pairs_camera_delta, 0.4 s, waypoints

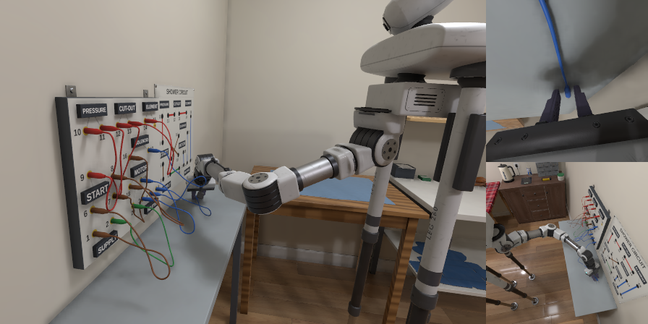R -195 147 1156, -25 64 72, -94 2 -35, 26. Base. Camera 1247, 6 -97 -24

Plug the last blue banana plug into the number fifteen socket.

position x=+0 y=+1 z=+0 rotation rx=-0.2 ry=+0.1 rz=-0.5 grip=-26 | base forward=+0 left=+0 turn_left=+0.0
